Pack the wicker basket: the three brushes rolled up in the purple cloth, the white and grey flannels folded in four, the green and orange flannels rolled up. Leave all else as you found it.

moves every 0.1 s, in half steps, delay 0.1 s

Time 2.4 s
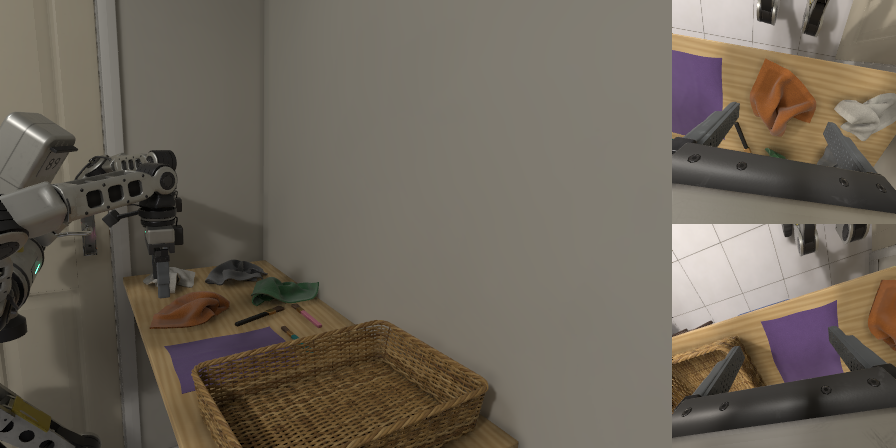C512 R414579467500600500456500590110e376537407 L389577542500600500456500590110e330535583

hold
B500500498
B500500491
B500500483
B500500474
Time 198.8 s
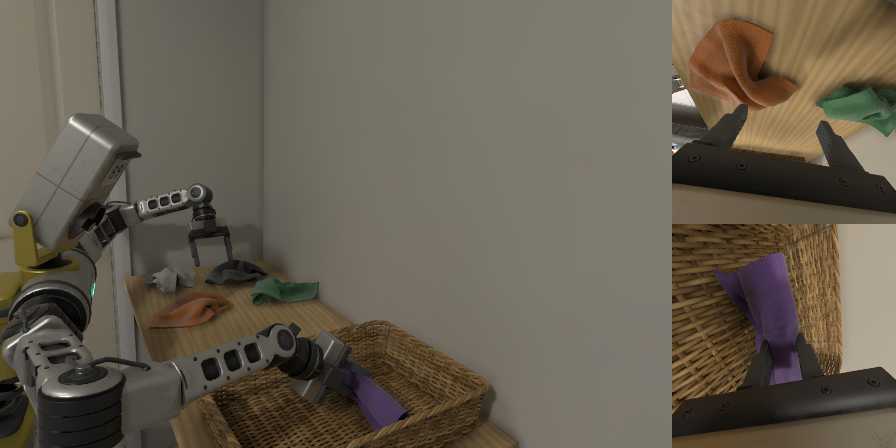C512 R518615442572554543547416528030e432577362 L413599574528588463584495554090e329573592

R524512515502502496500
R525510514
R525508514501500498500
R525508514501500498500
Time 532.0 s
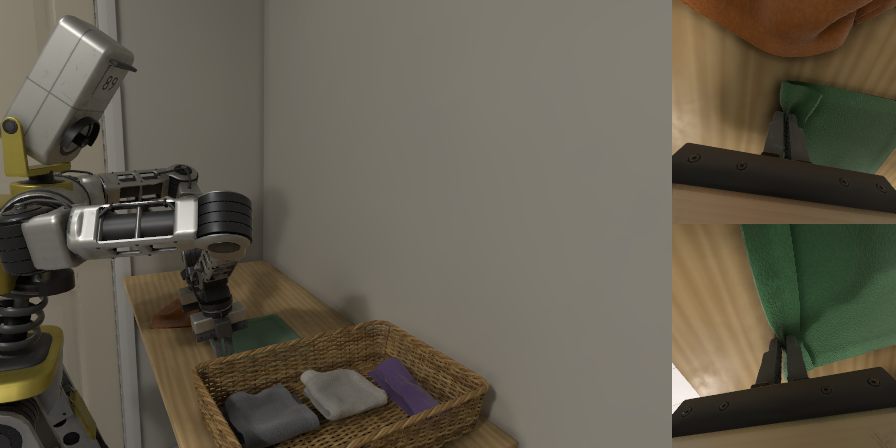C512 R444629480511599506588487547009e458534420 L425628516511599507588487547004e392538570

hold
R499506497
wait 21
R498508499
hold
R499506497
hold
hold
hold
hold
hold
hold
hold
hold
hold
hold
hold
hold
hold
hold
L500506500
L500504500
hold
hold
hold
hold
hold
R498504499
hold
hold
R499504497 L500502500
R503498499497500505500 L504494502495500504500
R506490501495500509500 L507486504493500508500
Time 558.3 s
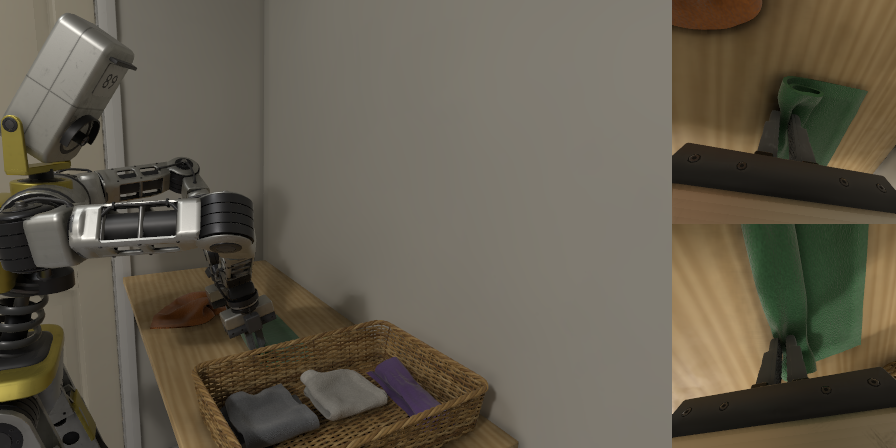C512 R461628488523597512585474545008e459535422 L443627525523597512585474546011e394533566

R501504498 L499504502500500500495
R501506498 L499504502499500502495
hold
L499506502
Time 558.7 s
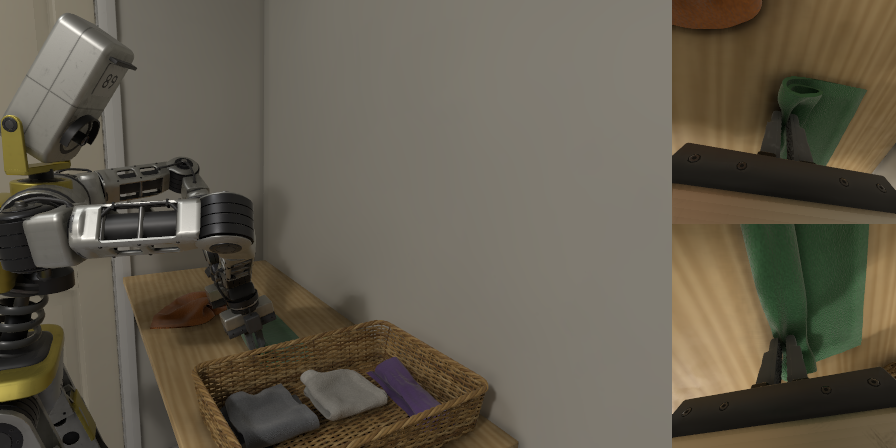C512 R461628488523597513585474545008e459535422 L443626525523597512585474545009e394533566

hold
hold
hold
hold
hold
hold
hold
hold
R500506500
hold
hold
R501504498
hold
hold
hold
hold
R501506498
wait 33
L499504502
R500504500
hold
R499502497 L497502501
R494498494494500506500 L489500499499498506500
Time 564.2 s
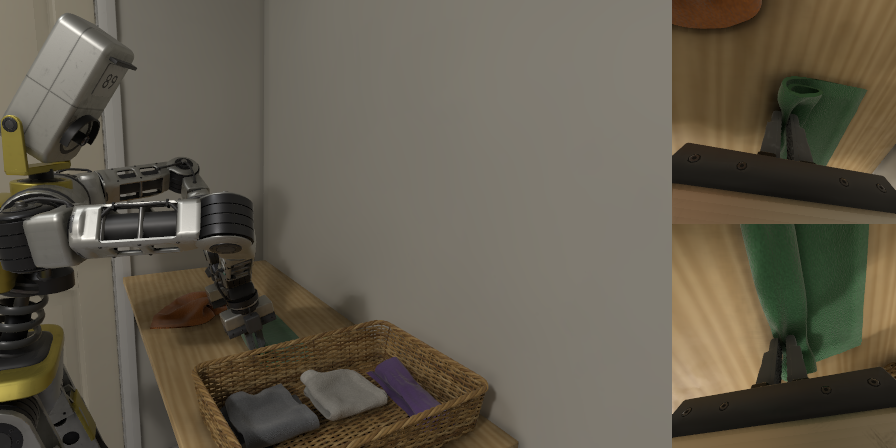C512 R461628488523597513585474545008e459535422 L443626525523597512585474546009e394533566

R487494491491500511500 L481498497496498511500
R479494488494500511495 L477496492496500511500
R475496486496500507500 L475498488498500508500
R474498486497500505500 L473500487497500505500
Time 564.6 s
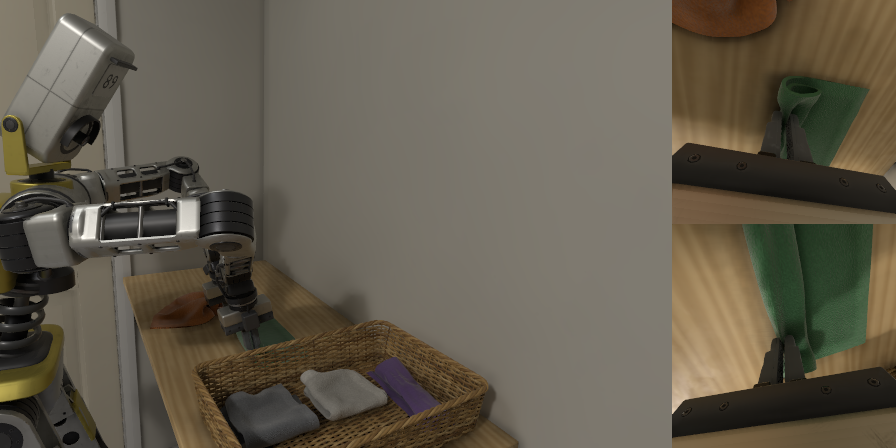C512 R458627487517598509587481546005e458534422 L439626524517598510586480546009e393533567

R474498486497500505500 L473500487497500505500
R473498487495500504500 L471498486496500507500
R475498486495500504500 L475498488
R484500491498500504500 L483500493498498504500
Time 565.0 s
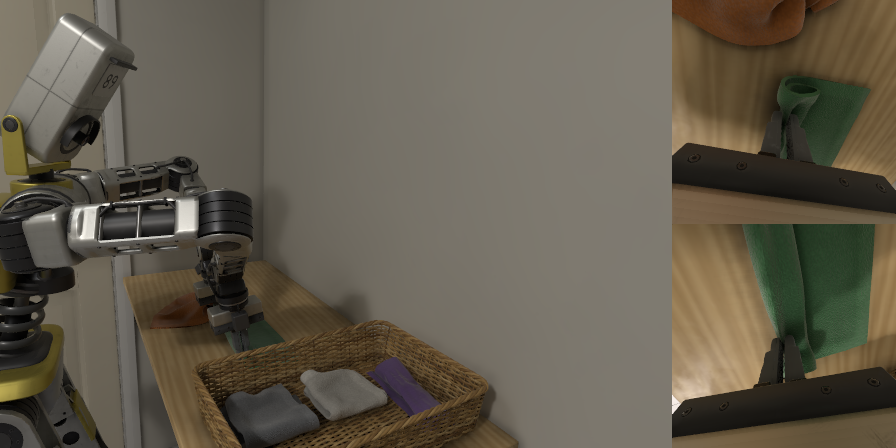C512 R452626484513599506587485547005e458533421 L433625521513599507587485547009e393532568

R495500497
R500500500499500502500
hold
hold
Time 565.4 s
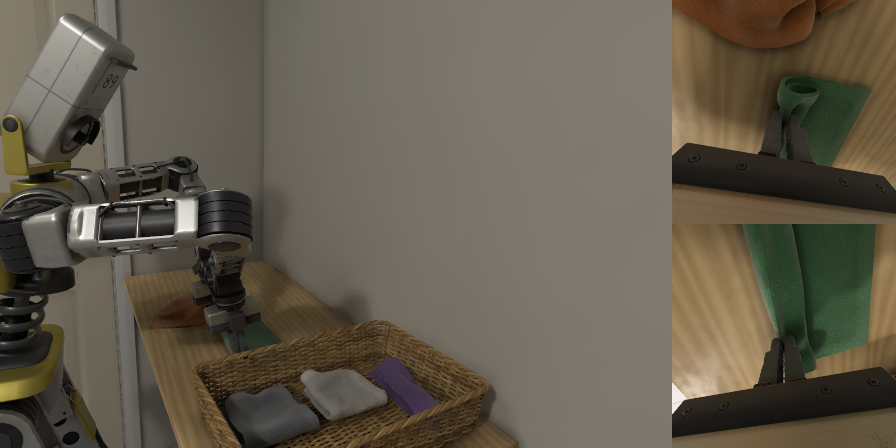C512 R451626483512599506587487547005e458533420 L432625520512599507587486547009e392532568

R506494501496500507500 L505494503496502507500
R511484504493500512500 L511486506492502514500
R515480506491500516500 L514482508490500518500
R515482506491500516500 L512482507492500518500
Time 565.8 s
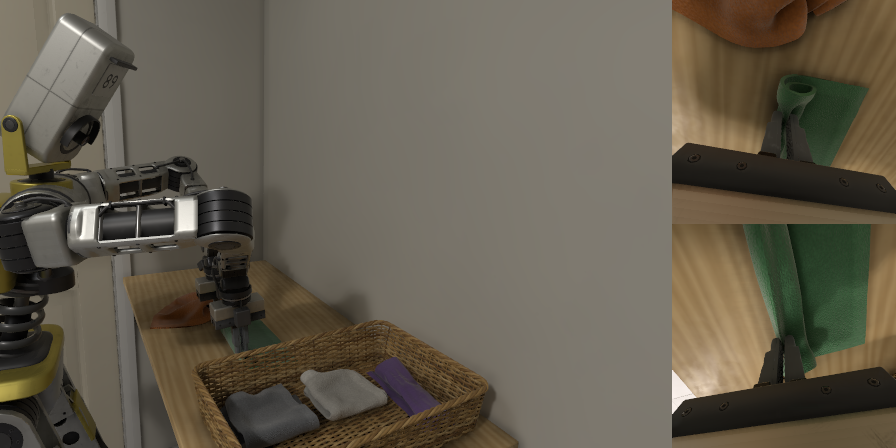C512 R452624484506600503588493547005e458533420 L433623521506600503588493547008e392532569

R515486506489500519500 L514486508491500520500
R515490506487500523500 L514492508489500524500
R515492506486500525500 L514494508486500525500e509514491
R515492506486500525500 L514492508486500525500
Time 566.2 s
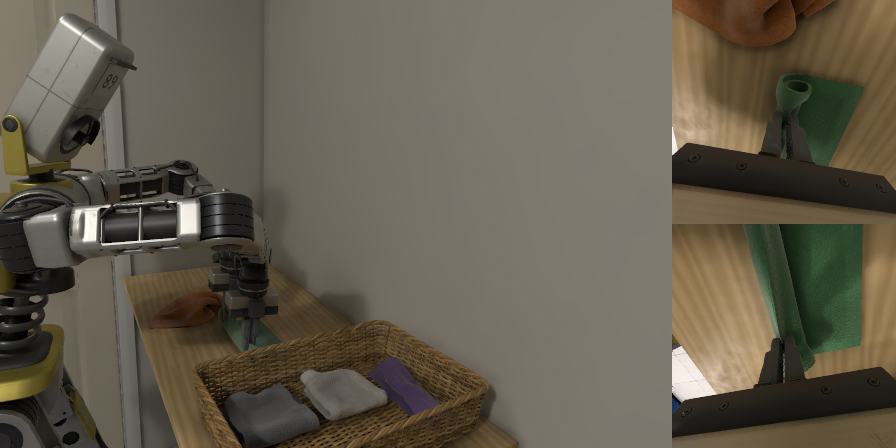C512 R455621485490599495588511547004e458534422 L436620522490599495588512547008e392535569

R515492506486500525500 L514492508488500525500
R514494508487500523500 L514494508489500524500
R515498506488500518500 L514500508489500519500
R515502506490500515500 L514504508491500516500
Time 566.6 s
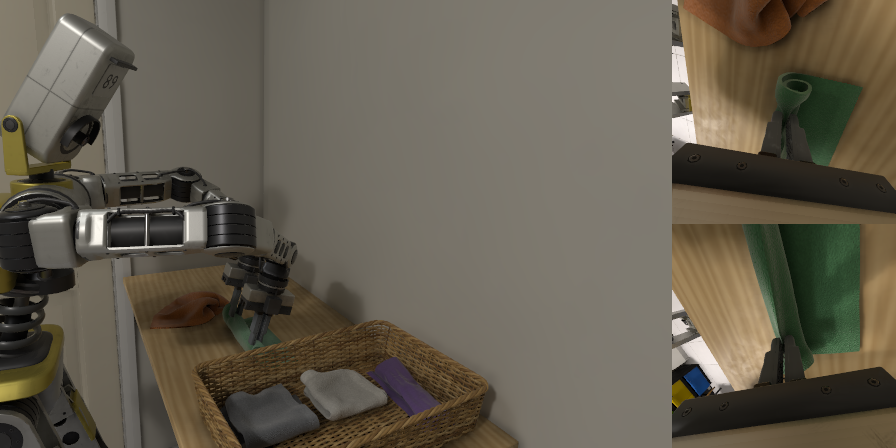C512 R459619487473595486584531545004e458539429 L439619524472595486584531545008e396539565

R517504507492500514500 L514504508495500513500
R517506507493500512500 L514504508495500513500
R517506507493500512500 L516506509493500512500
R516506509493500512500 L514508508493500512500
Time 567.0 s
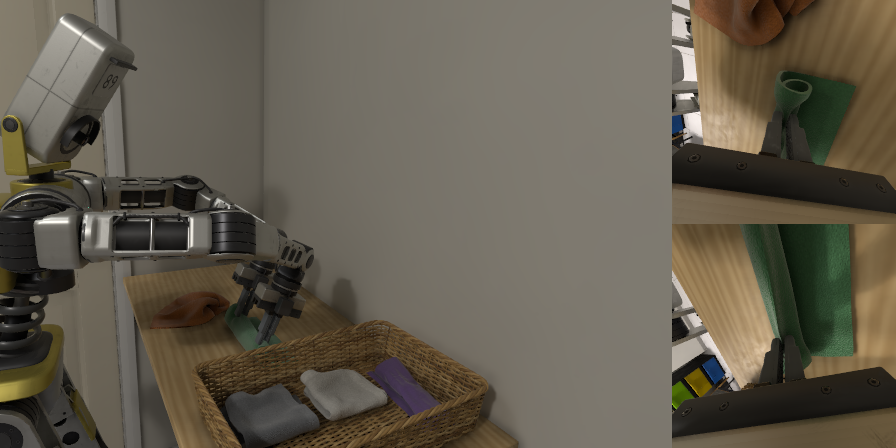C512 R462620488463591480580542543004e457544436 L442620525463591480580542542008e399545561

R516510509494500511500 L516510509494500511500
R518516508495500509500 L518514510495500509500
R520518509496500507500 L519518511498500508500
R518516508495498504500 L518518510499500506500
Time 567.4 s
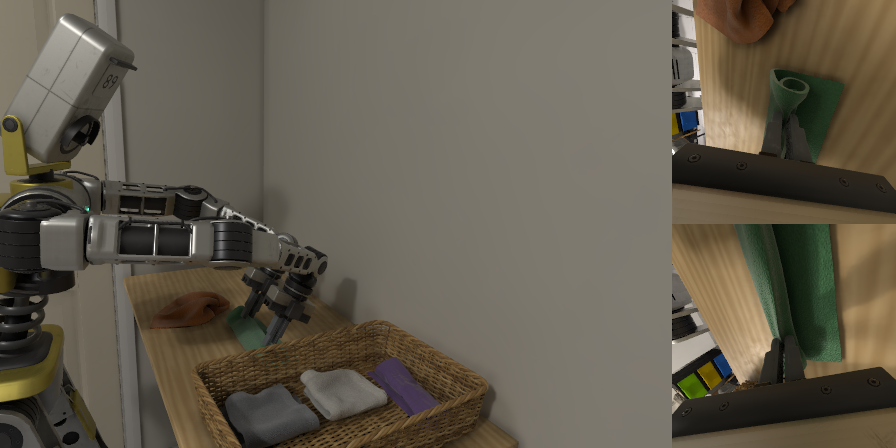C512 R466623490456587477577550541004e454550445 L446622527456587476577550540008e403551554

R511510504 L511510506
hold
R501500498500500500500
hold
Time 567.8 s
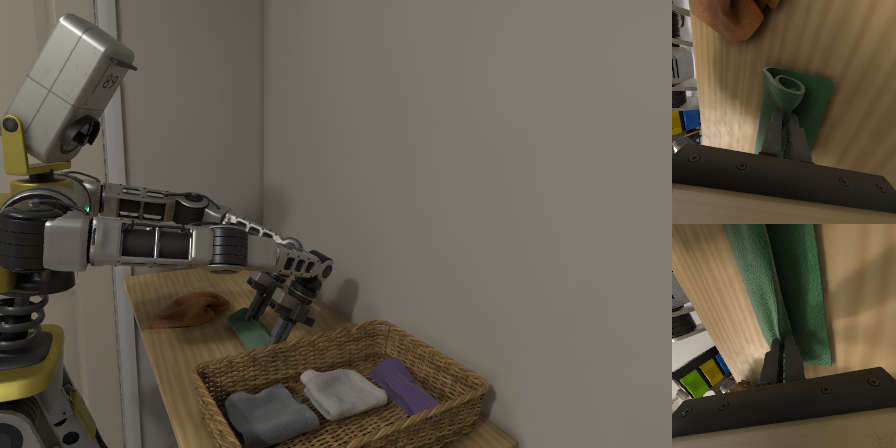C512 R468624491455586475576551541004e451554451 L448624528454586476576552540008e405555548

hold
R496498498500502500516 L497500501500500500512
R495496497 L494498499
R493496496501500503500 L495496497
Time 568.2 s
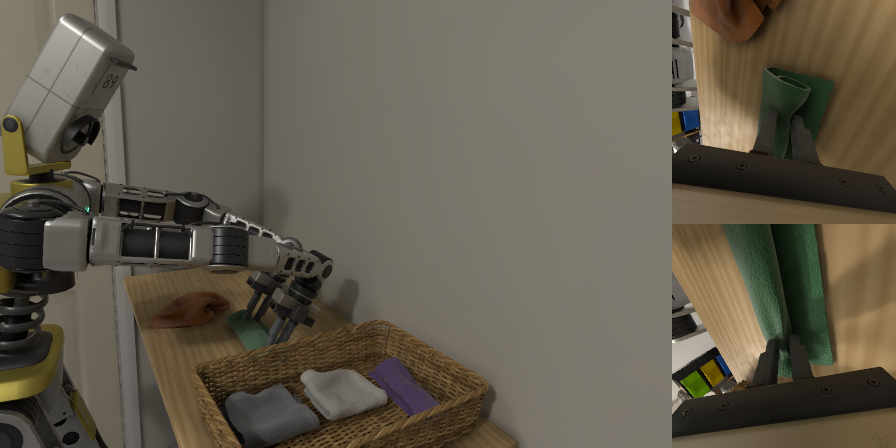C512 R467624491455586476576551540020e451553450 L448624529454586476576552540020e405554548

R495496497 L496496498501498498500
R504496502504500493500 L504498502505498491500
R512498507509500484500 L512498507508500486500
R516498509510500482500 L518498508508500482500
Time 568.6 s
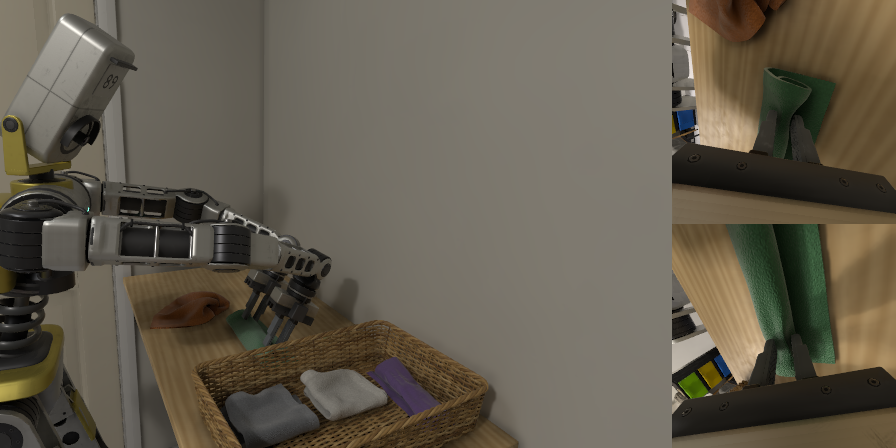C512 R467623491458588478577548541020e453552447 L448623529458588478577547542020e404552552

R518498508508500482504 L518498508511500481504e495474518
R512490507509500480500e512462470 L511490506511500481500e486462525
R505480503513500477500 L505478503512500479500
R503474499513500477500 L502474501513500477500
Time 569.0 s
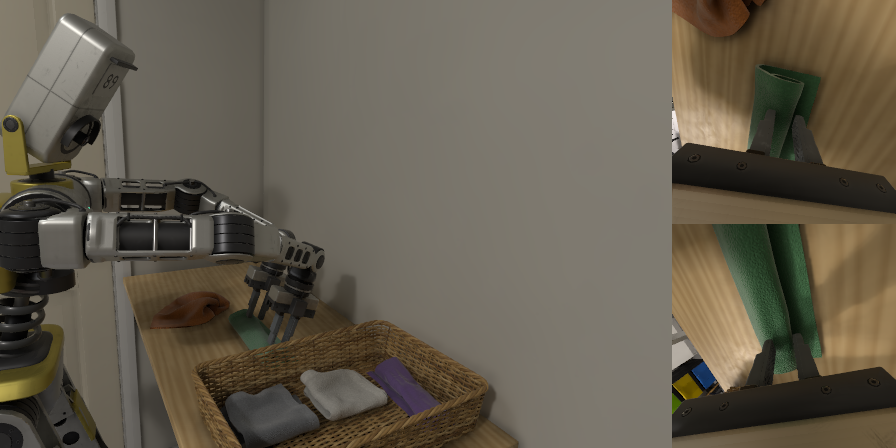C512 R470622493471594484583533544024e455546442 L451622530471595485583532545024e402546556

R500474500512500479512 L500476500513500477512
R495484497512500479500 L495484497510500478500
R488494493513500477500 L488492493511500476500
R483498493513500477500 L484496491513500477500
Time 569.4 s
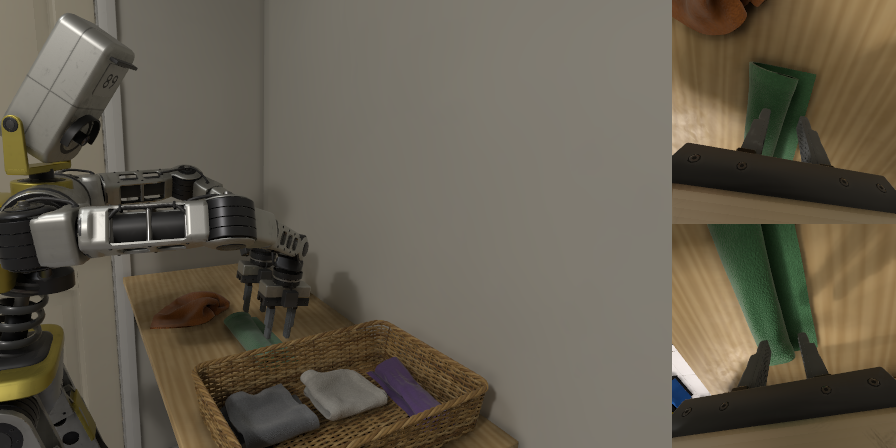C512 R470617492488599493587514546036e457537433 L450618530488599494587513547036e397538563

R482496492513500477500 L482496490513500477500
R484496491513500477500 L484496491513500477500e487462507
R483496493513500477500 L484496491513500477500
R483498493511500476500 L484496491513500477500
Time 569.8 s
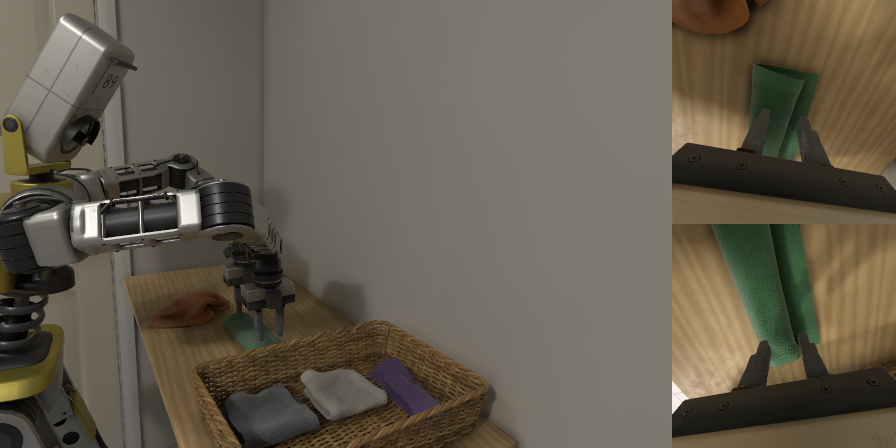C512 R466617490506600503588494547036e458531425 L447617528506600504588493548036e393530566

R483498493512500479500 L485498494512500479500
R489498496507500488500e497482494 L491498495507500488500
hold
hold
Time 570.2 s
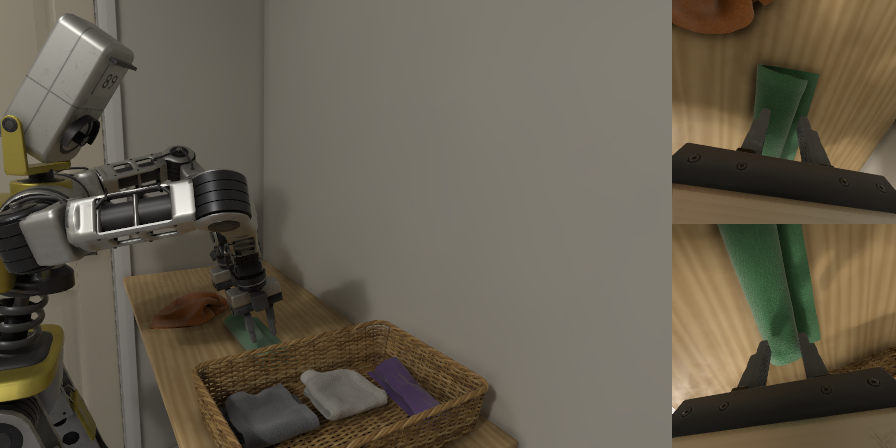C512 R463616489518598510586479546036e457526422 L444616526519598510586479546036e392525566

hold
R495514497502500496503 L489514494501502498503
R488530493503500495500e505522496 L481528489500502496500
R486536492503500495500e508536490 L477536487501500494500
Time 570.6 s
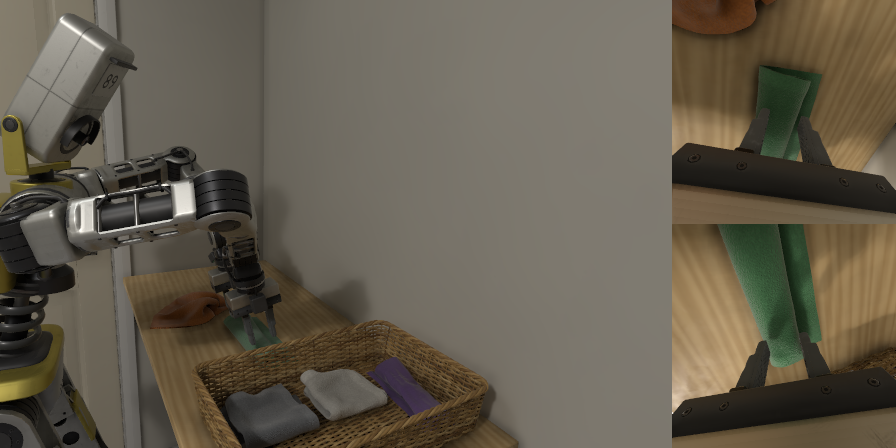C512 R462618489520598510586478546039e457526422 L443618526519598511586478546039e392526566

R487532495503500495500e506532494 L479534488503500495500e506524501
R493526496503500495500e504518502 L486526492e502528505
R496518498e503510504 L496518500501500498500e499524506
R500514500500500500500 L499514502e500516504
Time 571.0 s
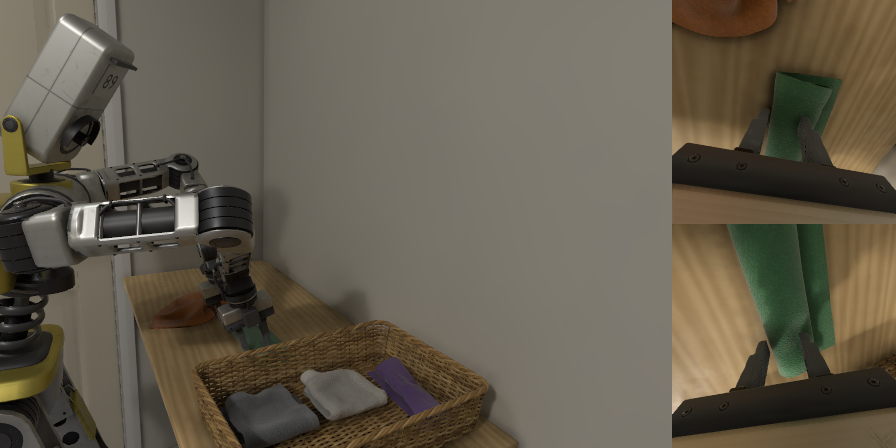C512 R460625488523596512585474545039e458532421 L439625524523597512586475545039e393530567

R500514500500500500497 L500514500
R500510500
R500504500500500500490
R500500500
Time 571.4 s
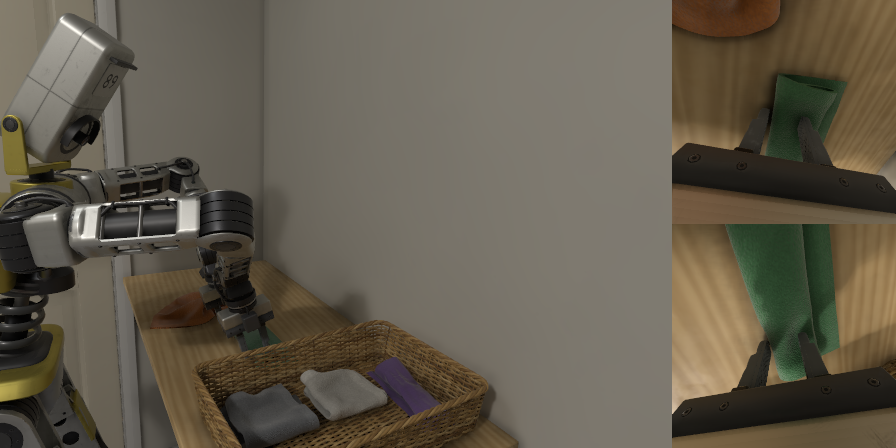C512 R460627488523596512585474545029e458534422 L439627524523597512585474545039e394533567

R500500500500500500510
hold
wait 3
R502502501 L500502500
R502504501499500502500 L502504501
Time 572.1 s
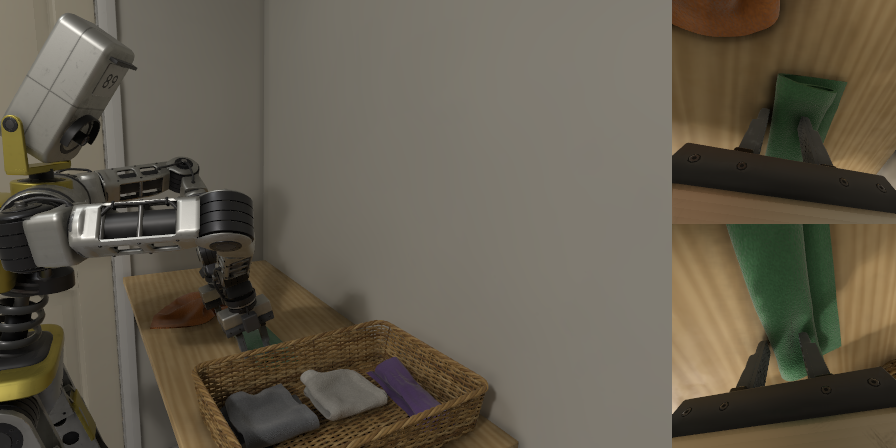C512 R460627488523596512585474545039e458534422 L439627524523597512585474545039e394533567

R500506500 L502504501500498500500
R500506500500500500494 L500502500500498500494
L498500499
R498502499500500500494 L498498499500500500490
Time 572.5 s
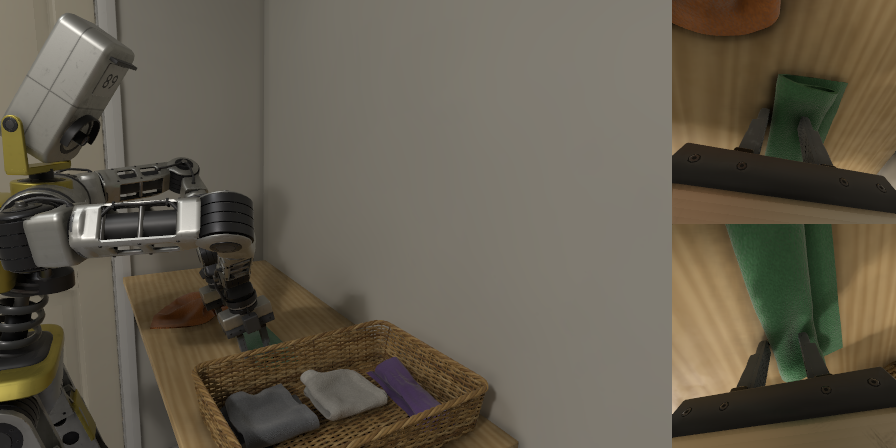C512 R460628488523597512585474546033e459534422 L439627524523597512585474546037e394533567

L498500499
R496502498499500502490 L498502499499500502490
R496502498499500502490 L496502498499500502490
R496504498500500500496 L498502499500500500497
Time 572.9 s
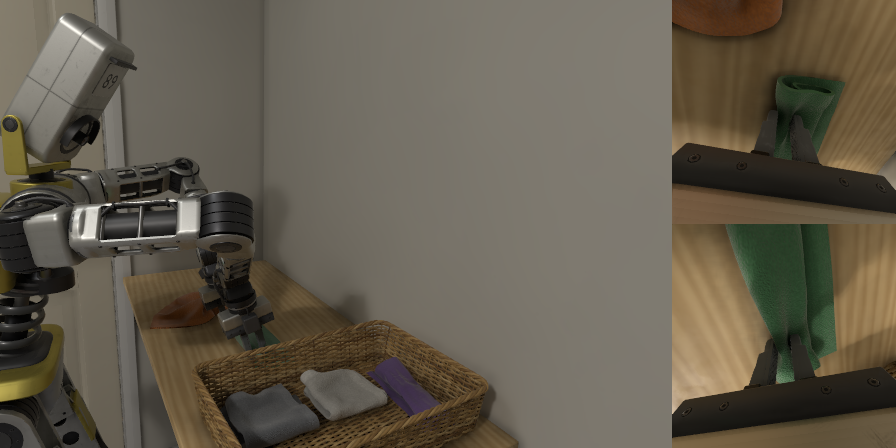C512 R460628488523597512585474546018e459534422 L439627523523597512585474546018e394533567

L498504499
R496504498499500502492 L497504501500500500494
R496504498499500502492 L496502500
R497506496500500500494 L498502499500500500495
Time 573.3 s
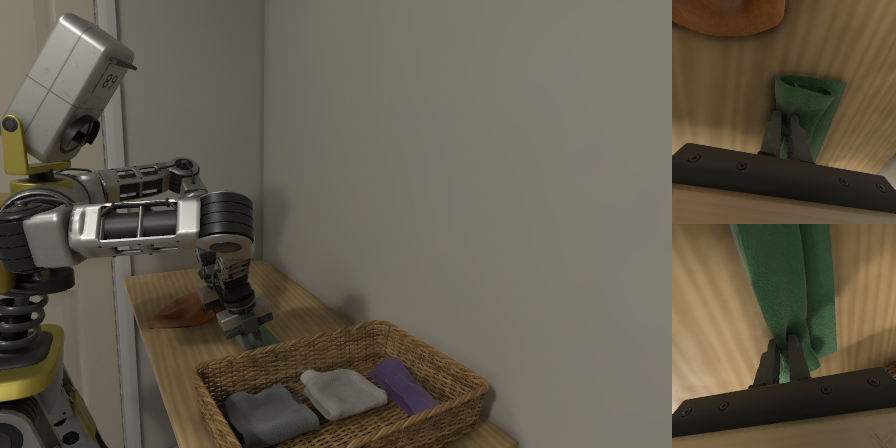C512 R460628488523597512585474546012e459534422 L439627523523597512585474546009e394533567

R499506497500500500494 L500504500500500500495
R499506497499500502495
R498506499499500502495
R500506500497500501495
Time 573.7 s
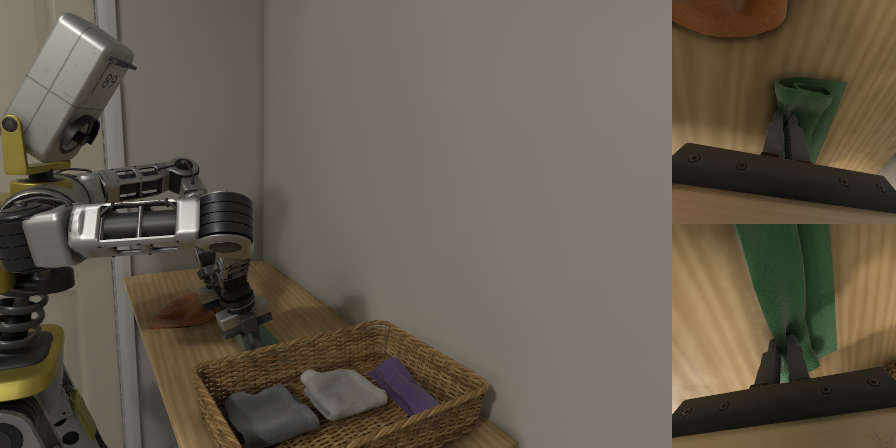C512 R459628487523597513585474545010e459534422 L438627523523597512585474546005e394534567

L500504500
L502506501
R499508497
L499504502
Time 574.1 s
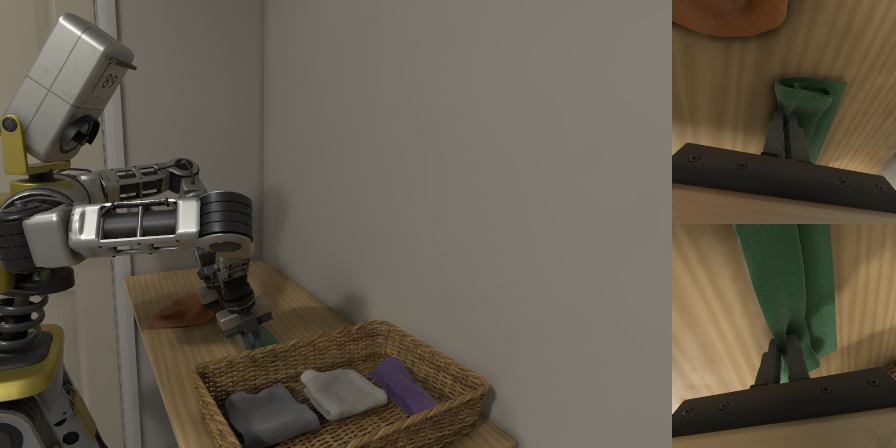C512 R459628488523597512585474546010e458534422 L438627523523596512585474546005e394534567

R499506497
hold
hold
R498508499
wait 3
R499504497
L500502500
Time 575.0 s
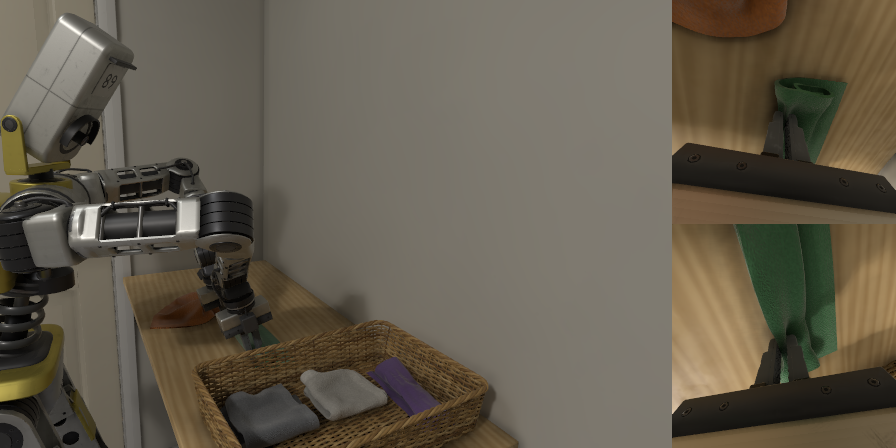C512 R459628488523597512585474546010e459534422 L438627523523596512585474546005e394534567

R491504495 L492500498501500503500
R482504490498500504500 L483500493500500504500
R478504486 L478502490
R478504486498500504500 L478502490498500504500
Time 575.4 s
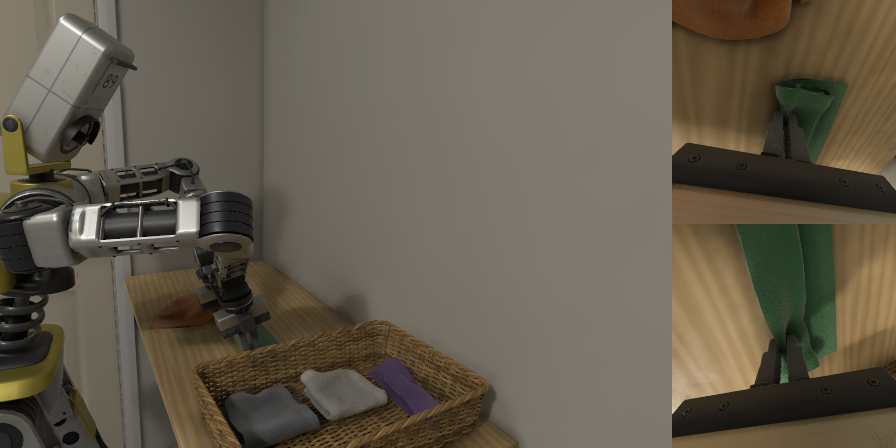C512 R458627487522597512585475546010e459534422 L437627522522597512585475546005e394533567

R478504486 L478500490
R478504486498500504500 L478500490500500504500
R480504487 L478500490
R482502488497500505500 L482500492500500504500
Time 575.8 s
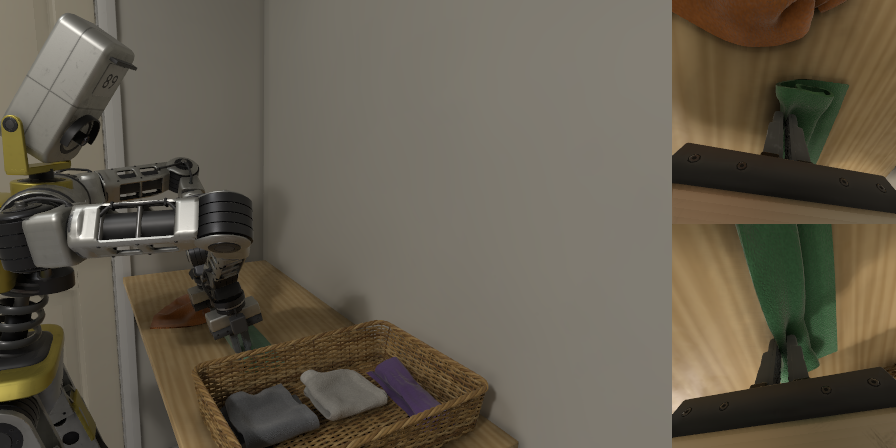C512 R453627484521597512586476546010e459534420 L432627520520597511586477546005e393533567

R490498492494500511500 L492494498495500509500
R503492499491502516500 L505488503491500516500
R511488501490502518500 L511484506490500518500
R510486503490500518500 L511482506490500518500
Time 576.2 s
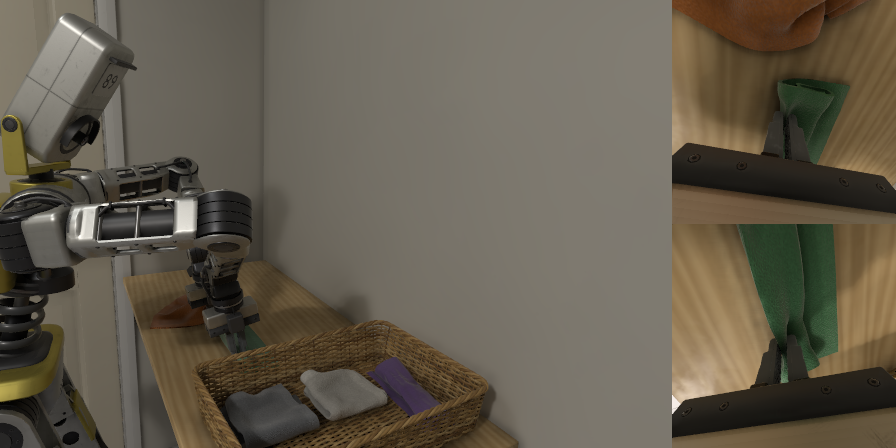C512 R451626483514599508587484546009e458533419 L430626519514599508587484547005e392533568

R510484503490500518500 L511482506490500518500
R511484504490500518500 L512484507492500518500
R513488505489500519500 L514488508491500520500
R515490506488500521500 L514490508490500522500
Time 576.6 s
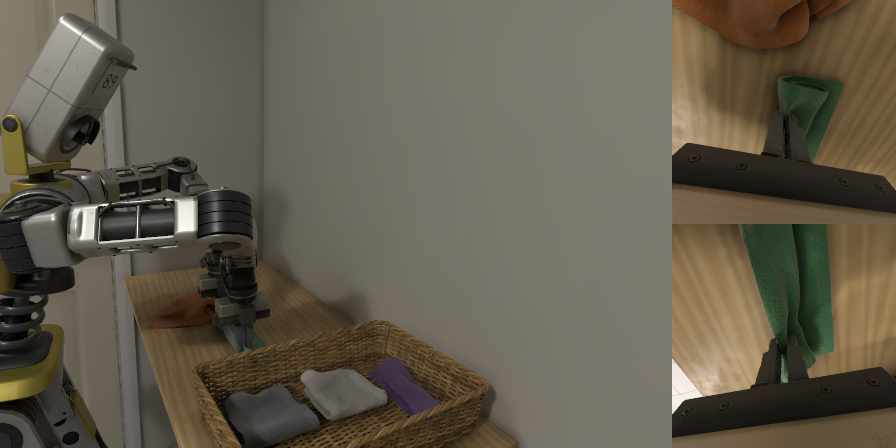C512 R453623484500600501588499547009e458533420 L433622521501600501588499547005e392533569

R515490506488500521500 L516490509488500521500
R515490506488500521500 L518490510488500521500
R515490506488500521500 L516490509490500522500
R515492506488500521500 L516490509490500522500e518512480
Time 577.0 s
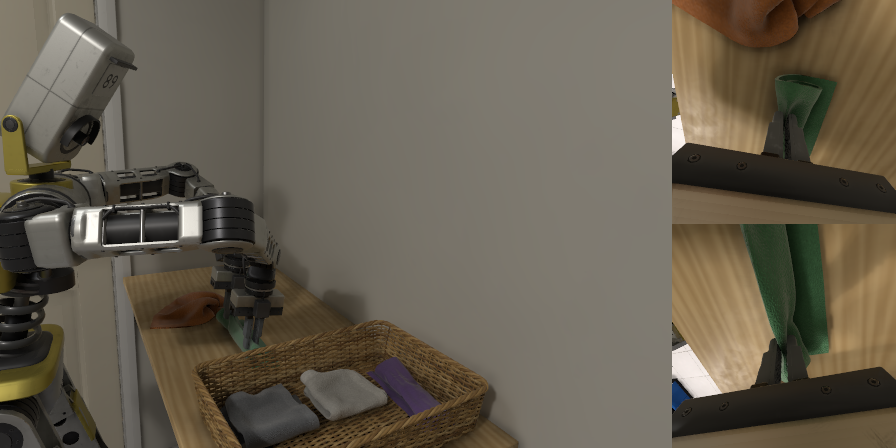C512 R456620486485599493587517546009e459536424 L436619522484598492587517546005e393537568

R517496507488498518500 L517496511489500519500
R517502507490500518500 L518502510491500516500
R517504507491500516500 L518508510494500515500
R515506506492500514500 L518508510494500515500
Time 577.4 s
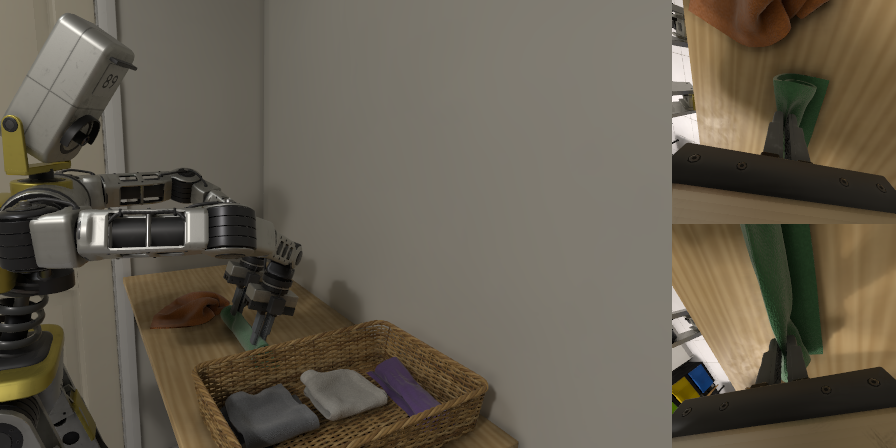C512 R460619487470594485583533544009e458541431 L440618524470594484583533544005e396541564

R517506507492500514500 L518506510492500514500
R515506506492500514500 L518506510492500514500
R514508508494500511500 L516510509496500511500
R515510506495500504500 L514512508499500506500
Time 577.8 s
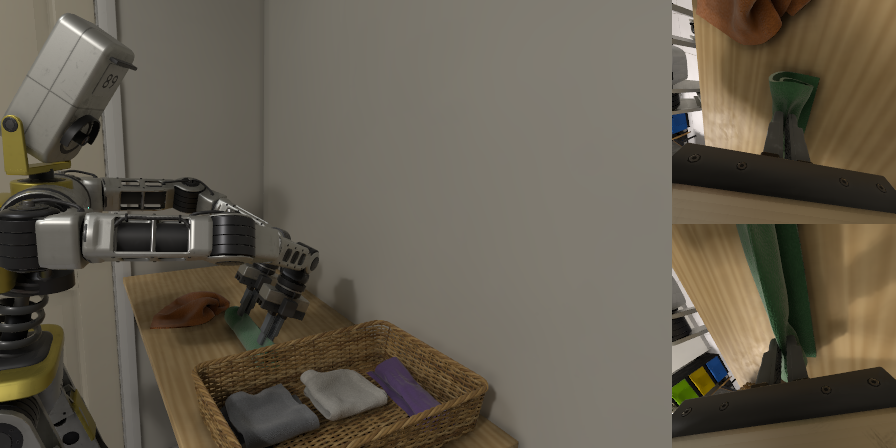C512 R463621489460589480579545542009e456546439 L444620526460589479579545542005e401547558

R513512505496500503500 L513512509498500504500
R513512505497498505500 L513514509498500504500
R513512505 L516514509498500504500
R511510504498500504500 L514514508500500504500
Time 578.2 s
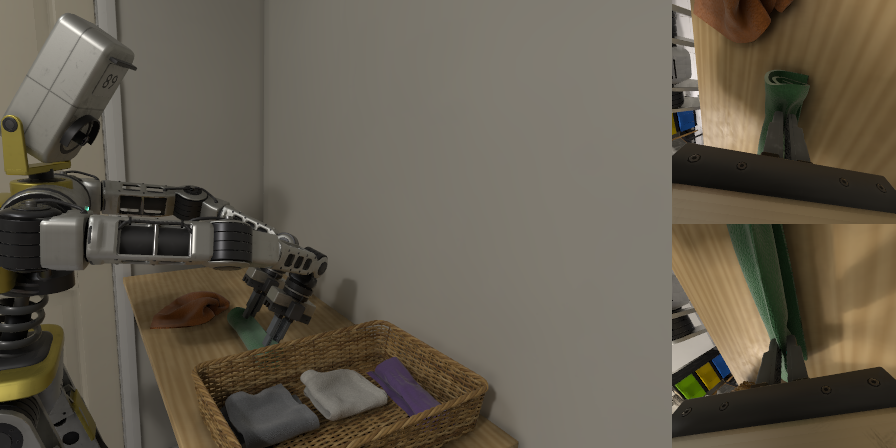C512 R466623490457587477577549541009e454551446 L447622528457587477577549541005e403551552

R508506502 L509508505
hold
L499500502500500500500
hold
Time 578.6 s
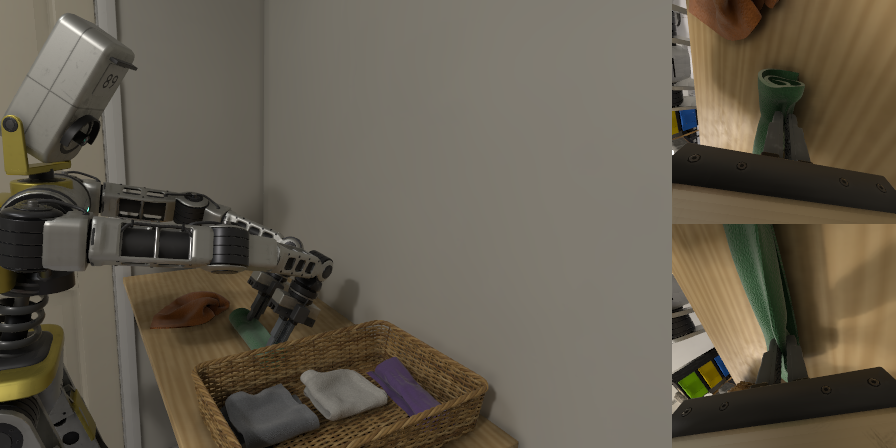C512 R468624491455587477576550541009e452553449 L449624529455586477576550541005e405554547

hold
R496500498500500500512 L497498501500500500516
R495498497 L494496499
R495496497498500499500 L492496498
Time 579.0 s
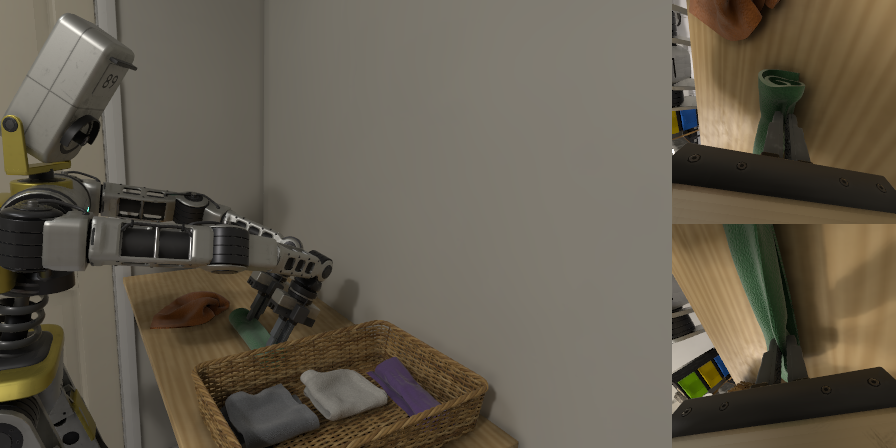C512 R467624491456587477576550541015e452553449 L449624529455586476576551541007e405554548

R496496500 L494496494499500497500
R503498504504500493500 L504496502503500490500
R512498507508500486500 L512498507509500484500
R518498510510500482500 L517498507510500482500
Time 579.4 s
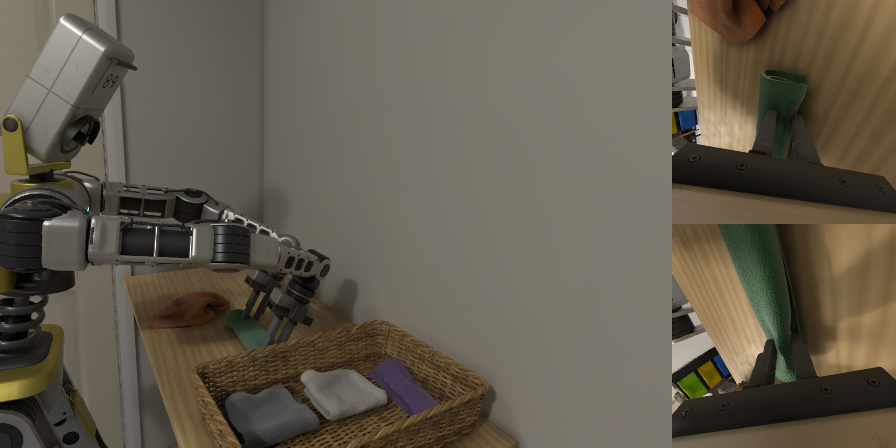C512 R467624491458588477577548541021e453551447 L448623529458588477578548541021e403552552

R518498510511500481503 L517498507510500482503e494472515
R512490507512500479500 L512490507511500481500e490462522
R506478501512500479500 L505480503512500479500e484458532
R502474501512500479500e510452462 L502474501513500477500e481462535
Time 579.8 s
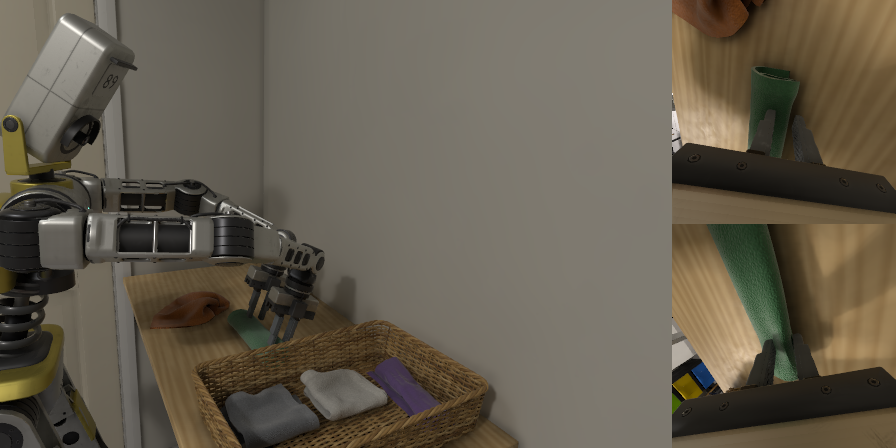C512 R470623493471594484583533545024e455546441 L451622530471594485583533545024e402546556

R500476500510500478540 L500474500513500477540e479460530
R488480493510500478540 L489482494510500478540
R475486488512500479524 L477488487509500480525
R469490485512500479500 L472492485511500481500
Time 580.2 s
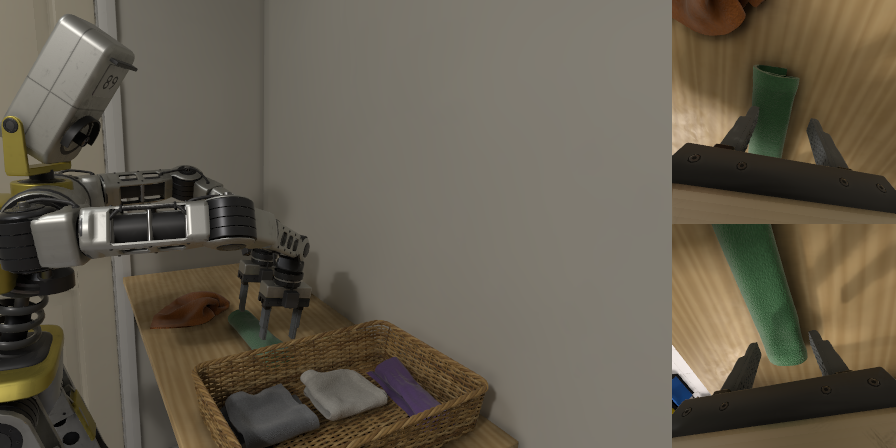C512 R470618492487599492587515547064e457536433 L450617530487599493587514547064e397537563

R469492485510500482500 L474492486510500482500
R480494491508500490500 L482496490506500489500
hold
R500502500
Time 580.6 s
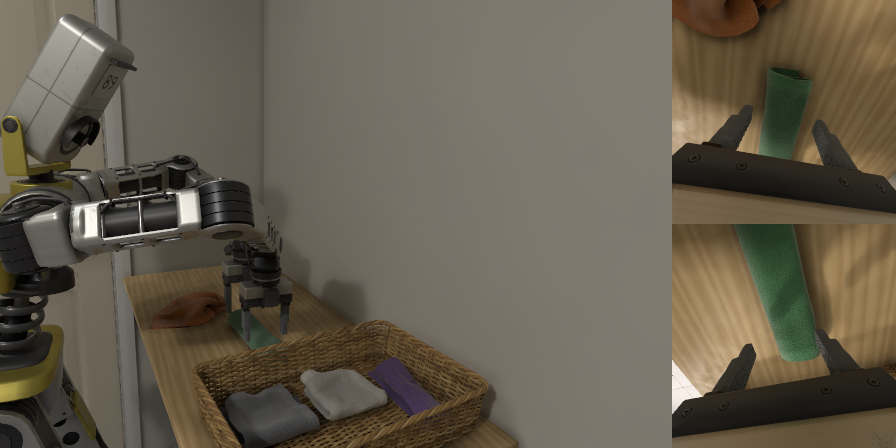C512 R464616490500600500588500547078e458530425 L445615527500600500588500547078e393531567

hold
hold
hold
R506510506498496499503 L502510501500496500500
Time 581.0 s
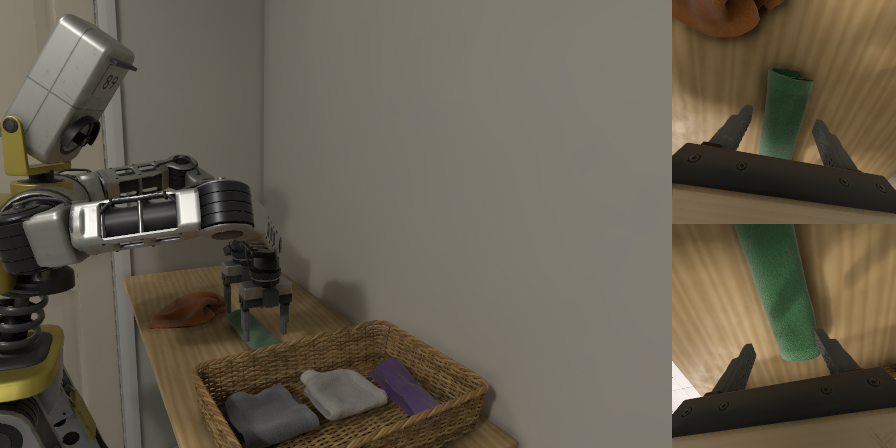C512 R464616490500600500588500547078e458530425 L445616527500600500588500547078e393531567

R513522509498494499500 L501520503500494500500
R515526510500494500500 L501526503500494500500
R515524510500494500500 L502526501500494500500
R508524507 L502524501e505508496
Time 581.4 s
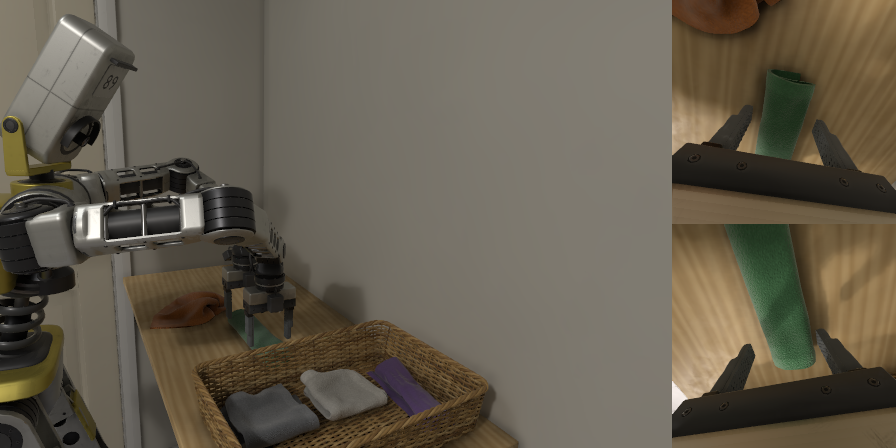C512 R466620491500600499586500550081e458533427 L445620527500600500586500551078e394533567

R504524502500498500500 L502524501e505508496
R500524500 L500522500e504512497
R500524500 L498524499e505510496
R500524500 L500524500e505512496
